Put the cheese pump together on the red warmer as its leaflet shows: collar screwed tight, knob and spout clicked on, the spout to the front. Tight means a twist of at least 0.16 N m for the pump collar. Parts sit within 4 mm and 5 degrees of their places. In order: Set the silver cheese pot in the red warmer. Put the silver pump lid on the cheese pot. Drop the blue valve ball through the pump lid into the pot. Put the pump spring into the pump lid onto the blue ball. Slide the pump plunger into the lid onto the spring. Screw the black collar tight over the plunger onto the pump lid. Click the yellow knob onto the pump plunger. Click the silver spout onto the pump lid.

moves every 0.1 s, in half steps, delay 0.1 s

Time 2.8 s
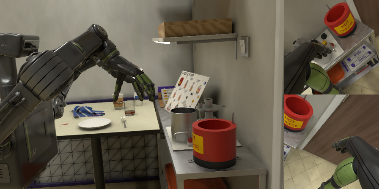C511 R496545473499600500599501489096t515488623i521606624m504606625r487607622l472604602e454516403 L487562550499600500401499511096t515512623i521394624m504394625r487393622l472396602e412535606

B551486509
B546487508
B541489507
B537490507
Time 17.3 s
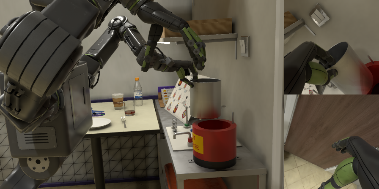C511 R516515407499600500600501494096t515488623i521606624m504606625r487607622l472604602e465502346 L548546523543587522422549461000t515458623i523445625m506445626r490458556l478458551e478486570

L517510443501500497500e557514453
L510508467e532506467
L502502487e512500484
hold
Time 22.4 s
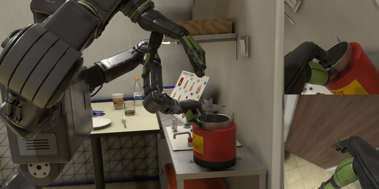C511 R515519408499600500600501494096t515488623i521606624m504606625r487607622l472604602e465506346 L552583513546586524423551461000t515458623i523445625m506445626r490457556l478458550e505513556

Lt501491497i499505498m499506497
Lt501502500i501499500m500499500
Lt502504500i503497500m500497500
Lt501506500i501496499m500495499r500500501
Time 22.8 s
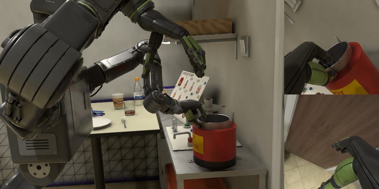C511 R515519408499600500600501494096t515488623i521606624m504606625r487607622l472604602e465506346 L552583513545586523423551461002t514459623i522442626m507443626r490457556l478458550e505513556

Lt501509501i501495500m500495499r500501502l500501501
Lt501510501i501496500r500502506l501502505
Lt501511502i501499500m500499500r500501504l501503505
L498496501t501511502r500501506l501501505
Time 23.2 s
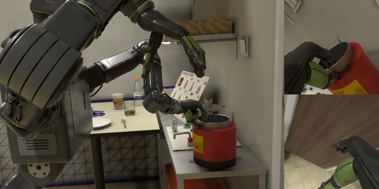C511 R515519408499600500600501494096t515488623i521606624m504606625r487607622l472604602e465506346 L552583513546586524423551461011t515463622i523437625m507437625r490459560l478460554e505513556

L498480501t501511503r500501505l500500504
L496464502t501519502i500492500m500492500r500501504
L497458506500502500500t500523500i500480500m500480500r500500502l500500502
L498464517503506501500t499514499
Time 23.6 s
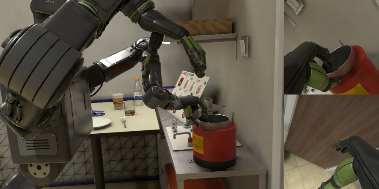C511 R515519407499600500600501494096t515488623i521606624m504606625r487607622l472604602e465506346 L551578513546586524423551462031t516479625i524433625m507433625r490460565l478461558e503511557

L497472545507512501500t499506499i500489500
R498498501 L494478574513520502500
L494480594516526500500t500499500
L494480606517526498500
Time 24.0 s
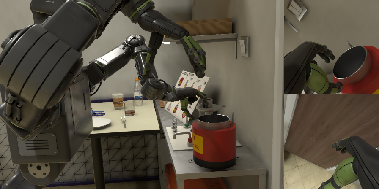C511 R515519407499600500600501494096t515488623i521606624m504606625r487607622l472604602e465506346 L551572525547585524419553475057t515490624i524418625m507418625r490460566l478461559e493507569

L495480608518524495500
L500482605517522493500
L504486596513518491500
L506490586509514488500
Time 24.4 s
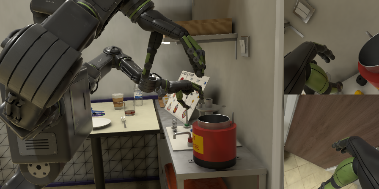C511 R515519408499600500600501494096t515488623i521606624m504606625r487607622l472604602e465506346 L552568551557579525419559498056t515489624i524418625m507418625r490460566l478461559e458525596

L515494585506508481500
L525498591500502475500e426636502
L533506589493494474500
L538512575485486476500
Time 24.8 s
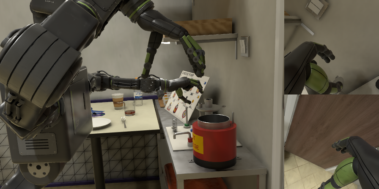C511 R515519408499600500600501494096t515488623i521606624m504606625r487607622l472604602e465506346 L557567568568569524428570501056t515489624i524418625m507418625r490460566l478461559e444548599

L542512552480482484500
L540510540477482492500e534510495
L537508535477482499500e533536489
L538510532475482509500e541534487
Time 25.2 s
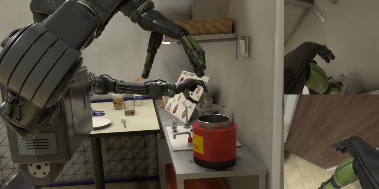C511 R515519408499600500600501494096t515488623i521606624m504606625r487607622l472604602e465506346 L568570580571567522436574478056t515489624i524418625m507418625r490460566l478461559e448555597

L537506535476484518500e543522488
L533502535479488525500e543508490
L527502533481492528500
L524498532482496530500
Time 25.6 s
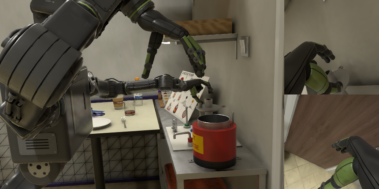C511 R515519408499600500600501494096t515488623i521606624m504606625r487607622l472604602e465506346 L574573587558580517429559462056t515489624i524418625m507418625r490460566l478461559e456558595

L521498534486498533500
L518496533489500534500
L515496533489500534500
L513496532491502534500
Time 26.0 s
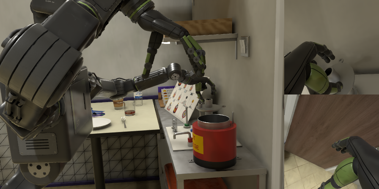C511 R515519408499600500600501494096t515488623i521606624m504606625r487607622l472604602e465506346 L579574594535593508417535456056t515489624i524418625m507418625r490460566l478461559e467558591

L513496532491504534500
L511494533493504533500
L509494529494504531500
L505494522497502524500
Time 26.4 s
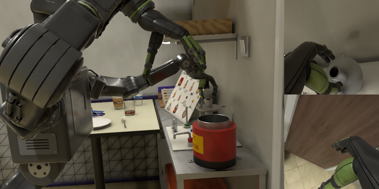C511 R516519408499600500600501494096t515488623i521606624m504606625r487607622l472604602e465506346 L581574601510600501410509457056t515489624i524418625m507418625r490460566l478461559e481555584

L500496513500502516500
L498496505
hold
hold
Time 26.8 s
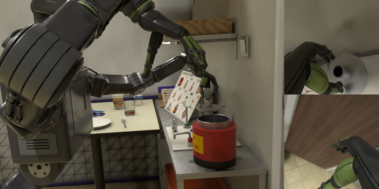C511 R515519408499600500600501494096t515488623i521606624m504606625r487607622l472604602e465506346 L581573604500600500409499458056t515489624i524418625m507418625r490460566l478461559e489550580

hold
hold
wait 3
L496512497
L496530497500498500500
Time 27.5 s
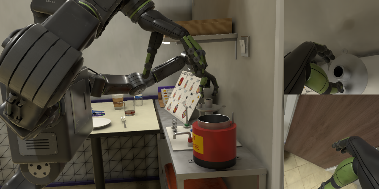C511 R515519408499600500600501494096t515488623i521606624m504606625r487607622l472604602e465506346 L581574604500600500409500458056t515489624i524418625m507418625r490460566l478461559e489551580

L496536497
L497530499
L497516499
L496504497
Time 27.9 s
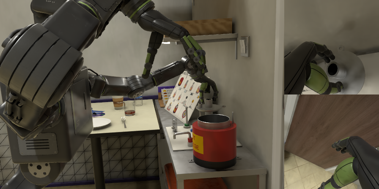C511 R516519408499600500600501494096t515488623i521606624m504606625r487607622l472604602e465506346 L581581604500600500410500457056t515489624i524418625m507418625r490460566l478461559e487554580

hold
Lt500495500i500505500m500505500
hold
Lt500495500i500505500m500505500
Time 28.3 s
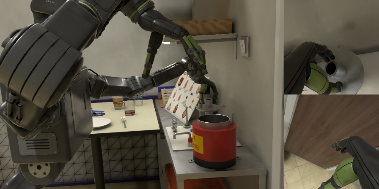C511 R515519408499600500600501494096t515488623i521606624m504606625r487607622l472604602e465506346 L581582603500600500410500457054t515488624i524419625m507419625r490460566l478461559e487555580

Lt500496500i500505500m500505500
Lt500496500i500505500m500505500
Lt500496500i500505500m500505500
Lt500496500i500505500m500505500
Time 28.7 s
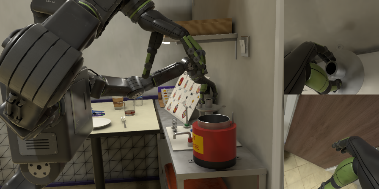C511 R515519408499600500600501494096t515488623i521606624m504606625r487607622l472604602e465506346 L581582603500600500410500457039t515481624i524427625m506427625r490460566l478461559e487555580

Lt500496500i500505500m500505500
Lt500496500i500505500m500505500
Lt499500500i500501500m500501500
Lt501484496i499507498m500507497r500500499l501500499
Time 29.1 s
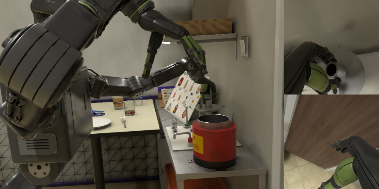C511 R515519408499600500600501494096t515488623i521606624m504606625r487607622l472604602e465506346 L581582603500600500410500457033t515479625i524431626m506431626r490460566l478461559e487555580

Lt503469490i498514495m499513494r500500497l501500497
L497494499t505459483i497520493m499519491
L497478499t504461484m499518492r500500497l501500497
L499458498t504461484i497522493m499519492r500500497
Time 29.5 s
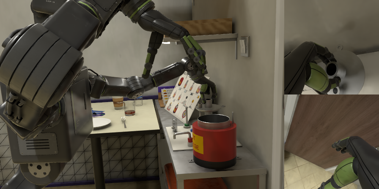C511 R516519408499600500600501494096t515488623i521606624m504606625r487607622l472604602e465506346 L581582604499600500410499457029t515476624i523431625m506432625r490460563l479461556e487555580

L498448492i498522493l500500498
L497450481r500500497l500500498
L495462457
L495472432t504460483r500499497l500499498
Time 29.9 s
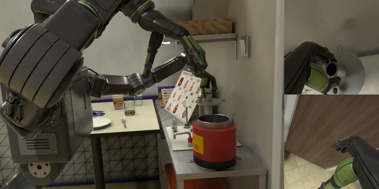C511 R515519408499600500600501494096t515488623i521606624m504606625r487607622l472604602e465506346 L581573601500600500410500457029t515476624i524432625m505433625r490460560l479461554e488551580

L494476410e499506498
L494472396e505506493
L490468394r500499499l500499499e513506486
L488462395e522498481
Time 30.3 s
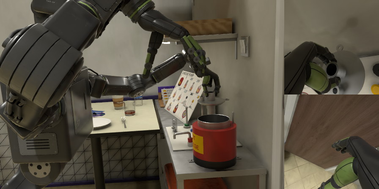C511 R516519408499600500600501494096t515488623i521606624m504606625r487607622l472604602e465506346 L579567578500600500410500457029t515476624i524432625m505433625r490459557l478459552e489553579

L488448402
L487436409r499499499l500499499
L484424416
L480418422
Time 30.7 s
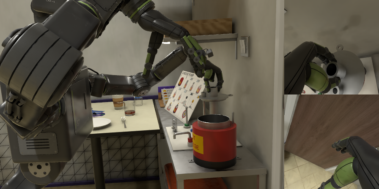C511 R516519408499600500600501494096t515488623i521606624m504606625r487607622l472604602e465506346 L577557560500600500410500457029t515476624i524432625m505433625r490458556l478458551e494551575

L479414427
L478418426e531448469
L475432420e521440480
Re500500500 L474452419e512446484
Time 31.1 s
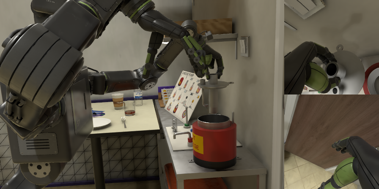C511 R516519408499600500600501494096t515488623i521606624m504606625r487607622l472604602e465506346 L572540544500600500410500457029t515476624i524432625m505433625r490458556l478458551e502543568

Re500500500 L477484419e508462489
L480514422e506480490
L484544433e498490501
L487570446e492500511
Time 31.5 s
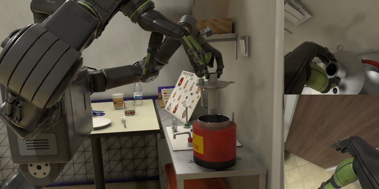C511 R515519407499600500600501494096t515488623i521606624m504606625r487607622l472604602e465506346 L567540527500600501410500457029t515476624i524432625m505433625r490458556l478458551e504534565

L488586466e487506518
L491590480e487522518
L495574491e490528515
L497546499
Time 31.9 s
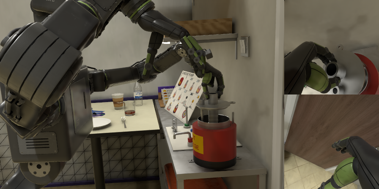C511 R516519408499600500600501494096t515488623i521606624m504606625r487607622l472604602e465506346 L565560519499600500410500457029t515476624i524432625m505433625r490458556l478458551e502536568

L498518501
L497502499500502500500
hold
hold
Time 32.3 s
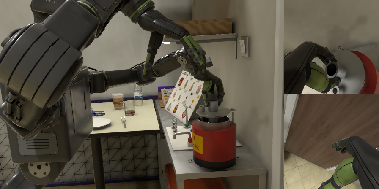C511 R515519408499600500600501494096t515488623i521606624m504606625r487607622l472604602e465506346 L565564519500600500409500458029t515476624i524432625m505433625r490458556l478458551e501539569

L501496502498500501500
L504496503
L503498501499500503500
L502498499
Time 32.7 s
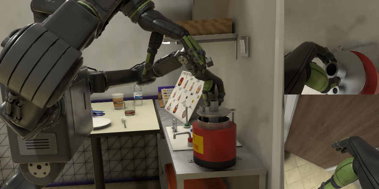C511 R516519408499600500600501494096t515488623i521606624m504606625r487607622l472604602e465506346 L566565520498600499409498458029t515476624i524432625m505433625r490458556l478458551e501539569

L500498500498500501500
L498500501
L498502501
L497504499
